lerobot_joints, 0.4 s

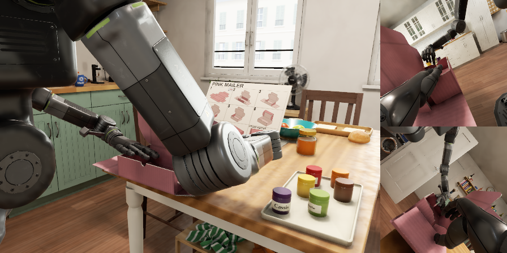R joints 24 23 -20 65 -76 85 69, 431 -113 68, 11 64 -76, -27 76 60, 47, tips 15 16 125, 21 78 126, 4 79 125, -12 79 122, -27 81 109. L joints 40 38 -73 66 138 -56 -98, 386 113 2, -16 -48 -87, -11 88 -46, 27, tips 51 -105 74, 26 -141 101, 4 -154 101, -17 -145 98, -40 -123 85. Torso joints 351. Base. Camera -186 -553 353, 78 58 -22, 60 -80 1
{"right_j1.pos": 24.5, "right_j2.pos": 22.5, "right_j3.pos": -19.9, "right_j4.pos": 65.1, "right_j5.pos": -76.0, "right_j6.pos": 85.5, "right_j7.pos": 68.8, "right_grip.pos": 49, "right_thumb_x.pos": 14.9, "right_thumb_y.pos": 15.7, "right_thumb_z.pos": 124.8, "right_index_x.pos": 21.0, "right_index_y.pos": 77.7, "right_index_z.pos": 125.5, "right_middle_x.pos": 4.2, "right_middle_y.pos": 78.6, "right_middle_z.pos": 125.3, "right_ring_x.pos": -12.0, "right_ring_y.pos": 78.9, "right_ring_z.pos": 121.7, "right_little_x.pos": -27.2, "right_little_y.pos": 80.9, "right_little_z.pos": 109.3, "left_j1.pos": 40.0, "left_j2.pos": 38.4, "left_j3.pos": -73.1, "left_j4.pos": 66.1, "left_j5.pos": 138.4, "left_j6.pos": -56.2, "left_j7.pos": -98.3, "left_grip.pos": 28, "left_thumb_x.pos": 51.1, "left_thumb_y.pos": -105.2, "left_thumb_z.pos": 74.5, "left_index_x.pos": 26.3, "left_index_y.pos": -140.6, "left_index_z.pos": 100.6, "left_middle_x.pos": 4.2, "left_middle_y.pos": -153.8, "left_middle_z.pos": 101.5, "left_ring_x.pos": -17.5, "left_ring_y.pos": -145.0, "left_ring_z.pos": 97.9, "left_little_x.pos": -40.0, "left_little_y.pos": -123.3, "left_little_z.pos": 85.1, "t1.pos": 351.4, "forward.pos": 0.0, "left.pos": 0.0, "turn_left.pos": 0.0}

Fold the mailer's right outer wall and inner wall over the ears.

{"right_j1.pos": 23.5, "right_j2.pos": 22.7, "right_j3.pos": -20.9, "right_j4.pos": 72.2, "right_j5.pos": -81.5, "right_j6.pos": 81.7, "right_j7.pos": 75.3, "right_grip.pos": 49, "right_thumb_x.pos": 15.2, "right_thumb_y.pos": 15.7, "right_thumb_z.pos": 124.9, "right_index_x.pos": 21.0, "right_index_y.pos": 77.3, "right_index_z.pos": 125.6, "right_middle_x.pos": 4.3, "right_middle_y.pos": 78.7, "right_middle_z.pos": 125.2, "right_ring_x.pos": -12.0, "right_ring_y.pos": 79.0, "right_ring_z.pos": 121.7, "right_little_x.pos": -27.2, "right_little_y.pos": 81.1, "right_little_z.pos": 109.3, "left_j1.pos": 40.0, "left_j2.pos": 38.0, "left_j3.pos": -73.3, "left_j4.pos": 65.2, "left_j5.pos": 138.6, "left_j6.pos": -56.7, "left_j7.pos": -98.1, "left_grip.pos": 29, "left_thumb_x.pos": 50.2, "left_thumb_y.pos": -105.0, "left_thumb_z.pos": 74.4, "left_index_x.pos": 27.0, "left_index_y.pos": -143.0, "left_index_z.pos": 97.3, "left_middle_x.pos": 4.2, "left_middle_y.pos": -153.2, "left_middle_z.pos": 101.9, "left_ring_x.pos": -17.4, "left_ring_y.pos": -144.3, "left_ring_z.pos": 98.1, "left_little_x.pos": -40.2, "left_little_y.pos": -123.0, "left_little_z.pos": 85.4, "t1.pos": 350.6, "forward.pos": 0.0, "left.pos": 0.0, "turn_left.pos": 0.0}
